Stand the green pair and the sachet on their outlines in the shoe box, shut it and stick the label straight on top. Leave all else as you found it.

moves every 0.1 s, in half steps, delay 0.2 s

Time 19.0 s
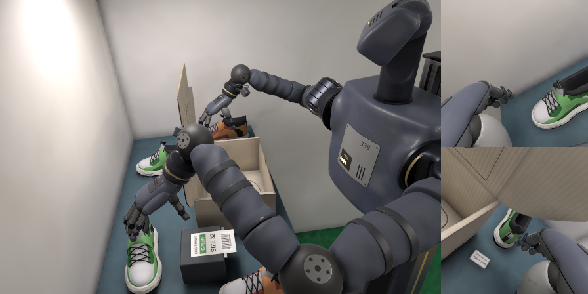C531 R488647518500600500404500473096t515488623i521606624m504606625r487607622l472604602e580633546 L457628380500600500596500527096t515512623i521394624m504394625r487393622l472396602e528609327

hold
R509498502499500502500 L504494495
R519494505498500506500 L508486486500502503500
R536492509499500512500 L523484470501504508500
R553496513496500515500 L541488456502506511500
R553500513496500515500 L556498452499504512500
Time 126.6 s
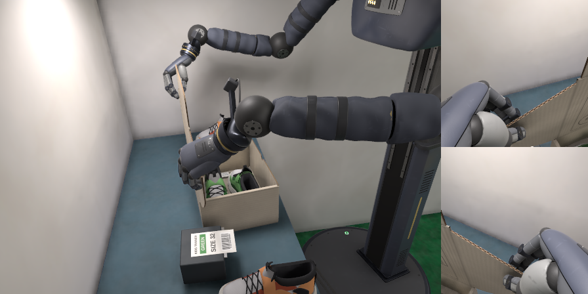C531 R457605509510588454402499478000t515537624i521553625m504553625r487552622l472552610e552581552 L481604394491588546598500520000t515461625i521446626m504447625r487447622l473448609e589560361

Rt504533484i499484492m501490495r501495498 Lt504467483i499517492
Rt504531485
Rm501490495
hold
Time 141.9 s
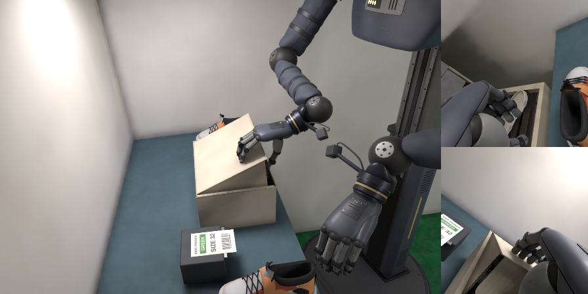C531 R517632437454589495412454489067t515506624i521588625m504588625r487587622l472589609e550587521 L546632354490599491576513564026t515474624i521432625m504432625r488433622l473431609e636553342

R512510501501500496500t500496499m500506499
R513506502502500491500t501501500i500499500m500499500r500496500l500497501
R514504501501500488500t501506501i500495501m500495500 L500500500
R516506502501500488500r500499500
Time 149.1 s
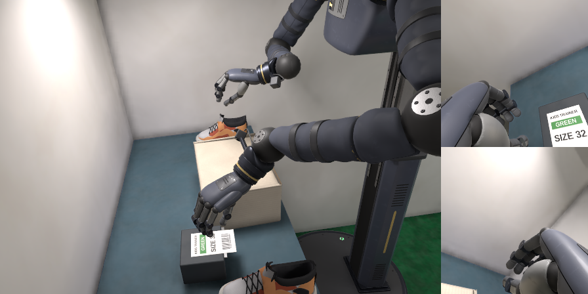C531 R496602484444582511419443516010t515534624i521559625m504560625r487560622l473562609e549585555 L488632381481598493592520534030t515475624i521431625m504431625r488431622l473428609e572553341

L531518519491510531500
L531524519491510531500
L529526517491512531500
L529524517493512532500
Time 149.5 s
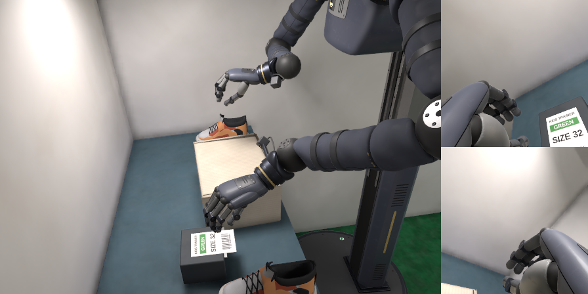C531 R496602484444582511419443516010t515534624i521559625m504560625r487560622l473562609e549585555 L494634385460591489587542526030t515475624i521430625m504430625r488431622l473428609e578559343

L531520516493510532500
L537512518493510532500e514528518
L543508520493510532500
L544510521493510532500
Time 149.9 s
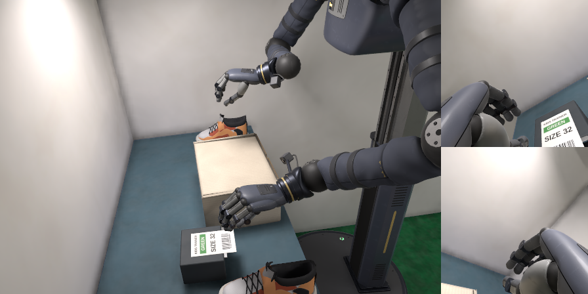C531 R496602484444582511419443516010t515534624i521559625m504560625r487560622l473562609e549585555 L500639388438578489576563516030t515475624i521430625m504430625r488431622l473428609e582566347

L541518521494512531500
L529530517495510526500
L516538512496508522500
L504532508498504513500
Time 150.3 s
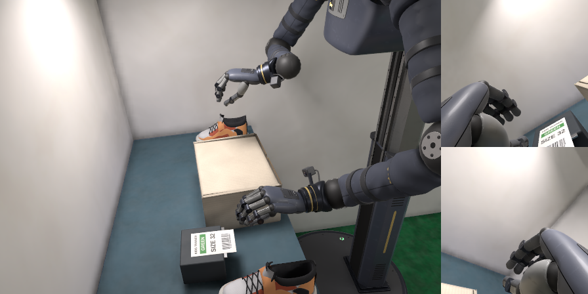C531 R496602484444582511419443516010t515534624i521559625m504560625r487560622l473562609e549585555 L509641393421560492560580507030t515475624i521430625m504430625r488431622l473428609e585573353

L498522503499502504500
L496512502
L498504499500500500500
hold
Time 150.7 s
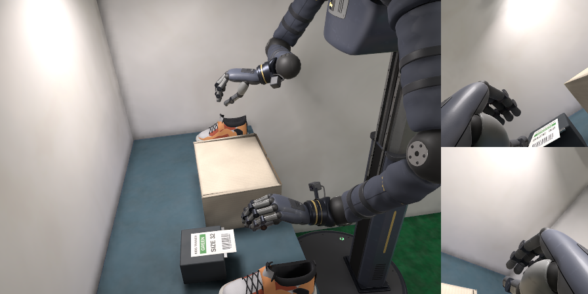C531 R496602484444582511419443516010t515534624i521559625m504560625r487560622l473562609e549585555 L509647394416553493553585504030t515475624i521430625m504430625r488431622l473428609e585578358

hold
hold
hold
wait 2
L501500498
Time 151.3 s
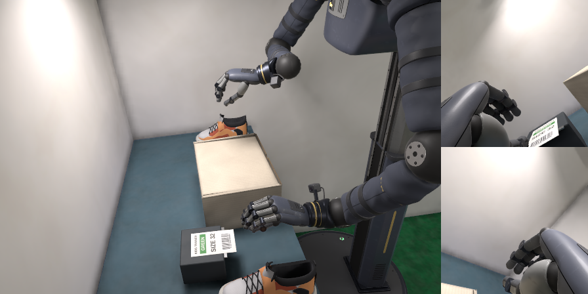C531 R496602484444582511419443516010t515534624i521559625m504560625r487560622l473562609e549585555 L509647394416553493553585504030t515475624i521430625m504430625r488431622l473428609e585578358

hold
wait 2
L499506502
L496516502
L492530501
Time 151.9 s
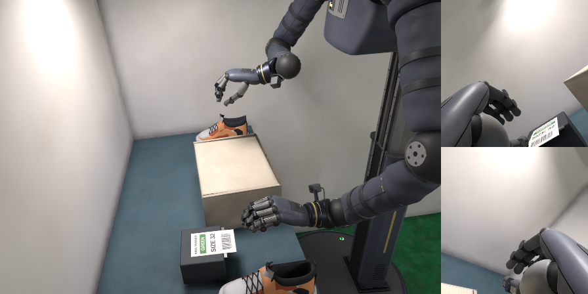C531 R496602484444582511419443516010t515534624i521559625m504560625r487560622l473562609e549585555 L509648394416553493553585504030t515475624i521430625m504430625r488431622l473428609e585579358

L488542499
L484544501500498500500
L480538500
L473526499
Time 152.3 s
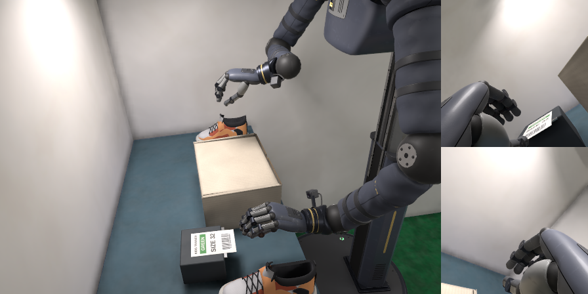C531 R496602484444582511419443516010t515534624i521559625m504560625r487560622l473562609e549585555 L508654394415553493553585504030t515475624i521430625m504430625r488431622l473428609e583582363

L468514499
L468506496
L471502495
L477500497
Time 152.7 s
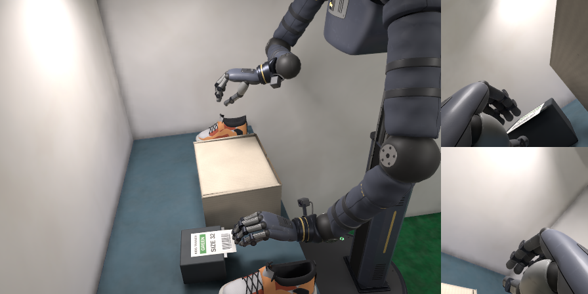C531 R496602484444582511419443516010t515534624i521559625m504560625r487560622l473562609e549585555 L501660394415553493553585505030t515475624i521430625m504430625r488431622l473428609e579587370

L486500499
hold
L499500502
Lt500496500i500503500m500504500r500504500l500504500
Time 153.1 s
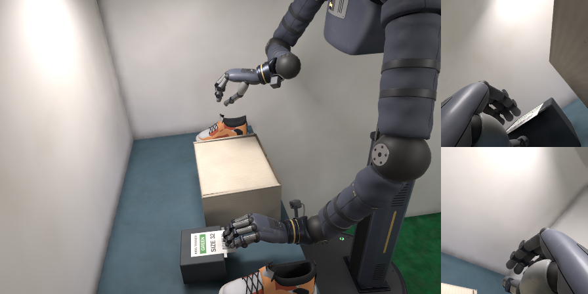C531 R496602484444582511419443516010t515534624i521559625m504560625r487560622l473562609e549585555 L497660393416553493553585505030t515475624i521430625m504430625r488431622l473428609e577587371

Lt500495500i500504500m500505500r500505500l500505500
Li500504500m500505500r500505500l500505500
Lt500496500i500504500m500505500r500505500l500505500
Lt500497500i500504500m500505500r500505500l500505500
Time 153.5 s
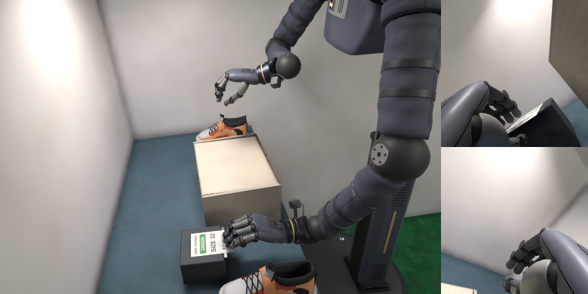C531 R496602484444582511419443516010t515534624i521559625m504560625r487560622l473562609e549585555 L497660393416553493553585505022t515471624i521434625m504435625r488435622l473433609e577587371

Lt500497500i500504500m500505500r500505500l500505500
Lt500496500i500504500m500505500r500505500l500505500
Lt500496500i500504500m500505500r500505500l500505500
Lt500496500i500504500m500505500r500505500l500505500
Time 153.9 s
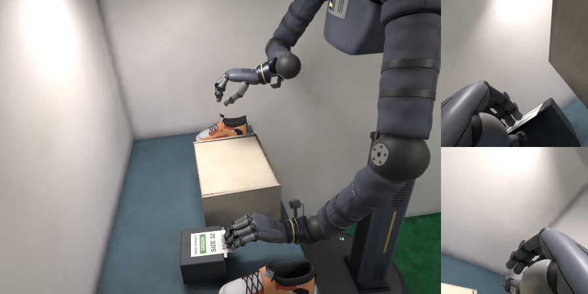C531 R496602484444582511419443516010t515534624i521559625m504560625r487560622l473562609e549585555 L497660393416553493553585505013t515467624i521439625m504441625r488441622l472439609e577587371

Lt500496500i500505500m500505500r500505500l500505500
Lt500496500i500505500m500500499r500505500l500505500
Lt500496500i500505500
Lt500499500m500499499r500501500
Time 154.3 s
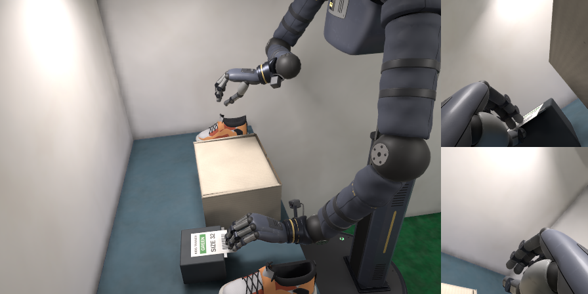C531 R496602484444582511419443516010t515534624i521559625m504560625r487560622l473562609e549585555 L497660393415553493553585505004t515463624i521444625m504444626r488447622l472445609e577587371

Lt500495499i500502499m500503500r500502499l500502500
Lt501490496i500505497m500505499r500503498
Lt502486495i499507497m500505499r500504498
Lm500505498
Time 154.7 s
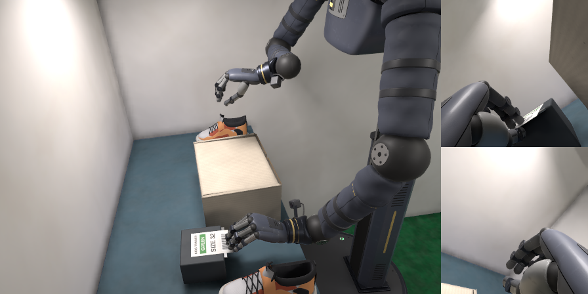C531 R496602484444582511419443516010t515534624i521559625m504560625r487560622l473562609e549585555 L497660393415553493553585505002t515462625i521445626m504444625r487447622l472448609e577587371

hold
hold
R495500494501494498500 L501492498t501489496
R487502488500486497500 L503476500m500505498
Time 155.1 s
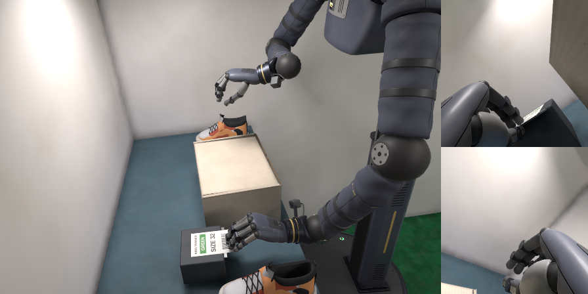C531 R496602484444582511420443516010t515534624i521559625m504560625r487560622l473562609e549585555 L497660393415552492552585504000t515460624i520446625m504445625r487448622l472449609e577587371

R472506474500478497500 L508452503500500500500i500507497m500505498
R459512459500470497500 L514426505e513456440
R446518446498466499500 L514408508
R436524436499466502500 L514404515
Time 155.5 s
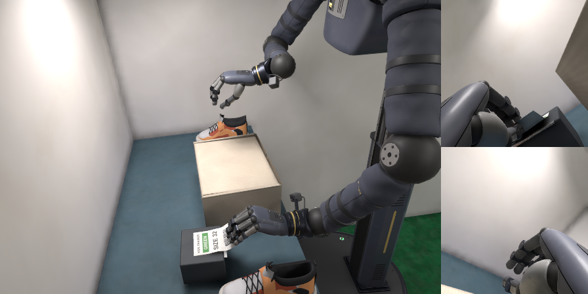C531 R490604478445583502417444502010t515534624i521559625m504560625r487560622l473562609e546583557 L498649394415553492553585504000t515458623i521447625m504447625r487451621l472449609e579581362

R432528431499468502500e457480477 L515406526
R432528431499470502500e455480473 L514412541500498503500
R431528432500470503500e460482467 L512428560
R430528434500470503500e462482461 L512448577
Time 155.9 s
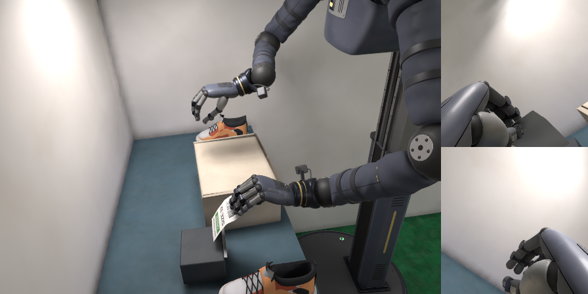C531 R476609462445583488419444483010t515534624i521559625m504560625r487560622l473562609e537578553 L501629400415553492552585505000t515458623i521447625m504447625r487451621l472449609e583572352

R428526433499470504500e460482457 L511466591499500504500
R428526433499468504500e461480453 L509480600499498504500
R429522438500466503500e463476452 L507484600
R431514445500466500500e462472454 L505486599500500503500
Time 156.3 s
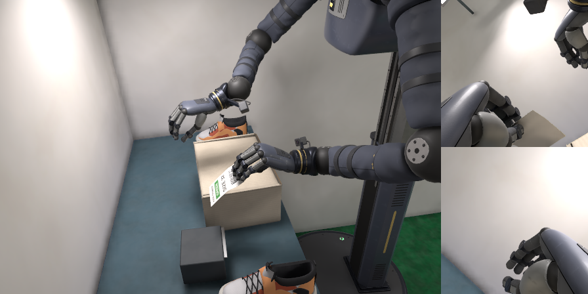C531 R460616447447581476427442464010t515534624i521559625m504560625r487560622l473562609e528574543 L504620419414551490551586505000t515458623i521447625m504447625r487451620l472449609e582579358

R441504462500464497500e461464468 L505488602
R453490482501464496500 L505488602
R471474508503466492500 L505494596500498500500
R489460534504466488500 L505502592500496497500e490536580
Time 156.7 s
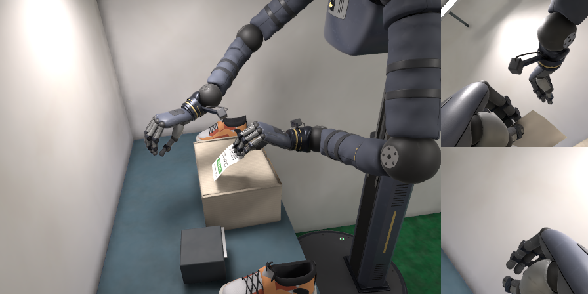C531 R447617438456582464438443446010t515534624i521559625m504560625r487560622l473562609e520566536 L505617441414550490550587505000t515458623i521447625m504447625r487451620l472449609e581589374

R507454560508470483500 L504512578501496496500
R520460573510474480500 L502522560501496496500
R522484570514476478500 L503524535
R521512559519478479500 L502518517501498498500
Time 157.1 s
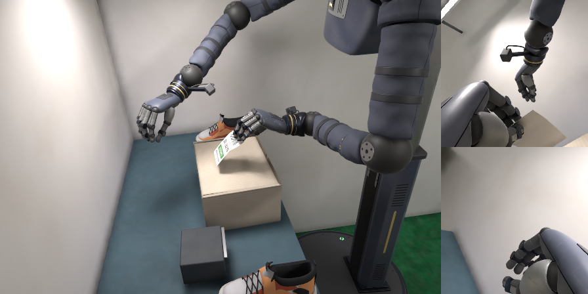C531 R448608449475588460447453430010t515534624i521559625m504560625r487560622l473562609e510545548 L506620459416552487551585507000t515458623i521447625m504447625r487451620l472449609e579596390

R521544541523482483500 L499510504t500492497m501505497
R527566528527484488500 L498504499
R545562529526486492500
R565546540524488495500
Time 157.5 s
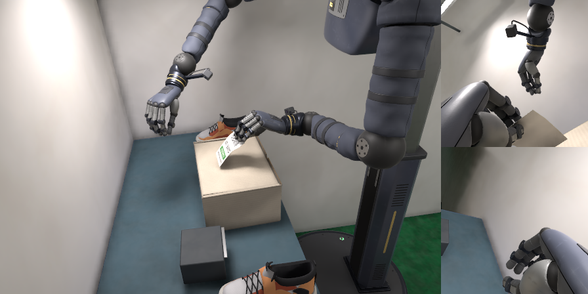C531 R454617460491596473453472416010t515534624i521559625m504560625r487560622l473562609e506532546 L506623461416553486552585508000t515458623i521447625m504447624r487451620l472449609e580597394

R578526549520488500500
R582510554517488501500
R580504550514486498500
R572504544514484498500
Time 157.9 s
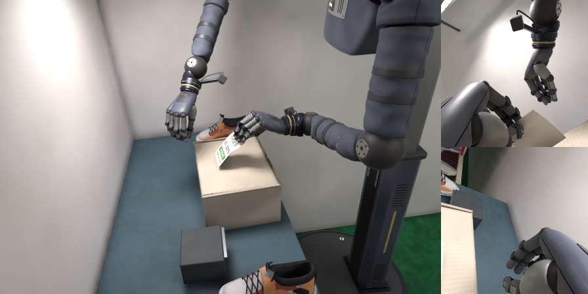C531 R470623471495599487461486409010t515534624i521559625m504560625r487560622l473562609e507524550 L506623461416553487552585508000t515458623i521447625m504447624r487451620l472449609e580597394

R559508538514480498500
R544510528512478497500
R528512519510480497500
R516510509508486499500
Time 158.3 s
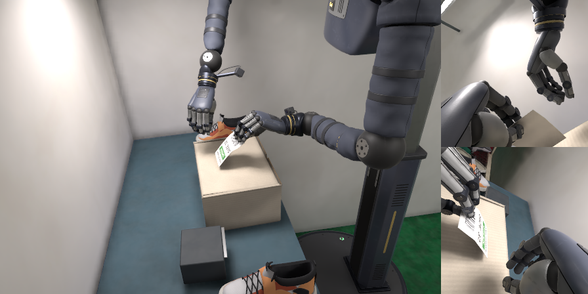C531 R484625480497600496474496404010t515534624i521559625m504560625r487560622l473562609e507517553 L506623461416553487552585508000t515458623i521447625m504447624r487451620l472449609e580597394

R506504502504492501500
hold
R500500500
hold
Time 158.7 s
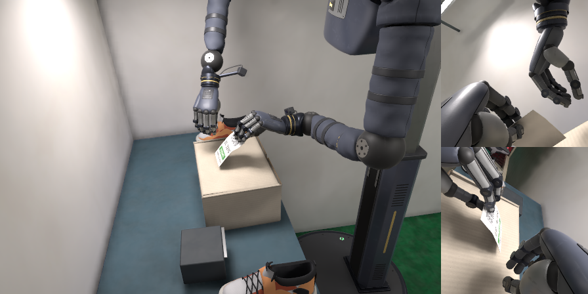C531 R486626481497600500481499402010t515534624i521559625m504560625r487560622l473562609e507516551 L506623461416553487552585508000t515458623i521447625m504447624r487451620l472449609e580597394

L500500500
L496504499498502499500
L490508500496502499500
L486514499493502500500
L490520500492502501500
L502524501492500504500
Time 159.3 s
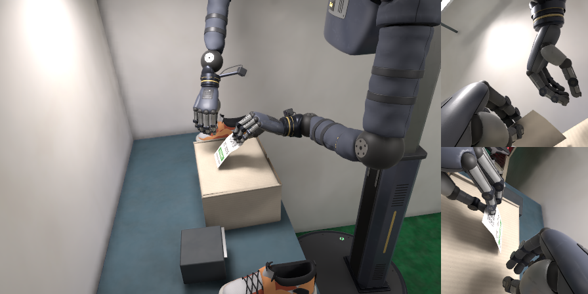C531 R486626481497600500481499402010t515534624i521559625m504560625r487560622l473562609e507516552 L504624461416552486552585505000t515458623i521447625m504447624r487451620l472449609e578597394

L514528505495500506500
L519530505498500509500
L520532503498500509500
L518534503500500507500
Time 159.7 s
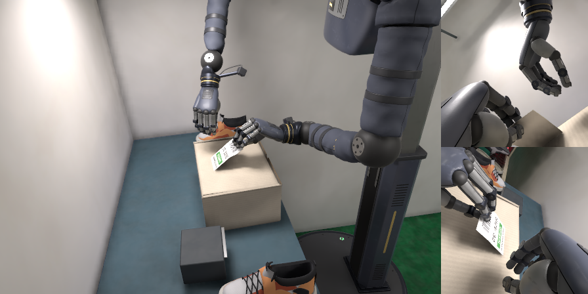C531 R486626481497600500481499402010t515534624i521559625m504560625r487560622l473562609e507516552 L505629461414549484549587501000t515458623i521447625m504447624r487451620l472449609e578597396

L516532502500500507500
L512524501498500506500
L506516502
L502508501
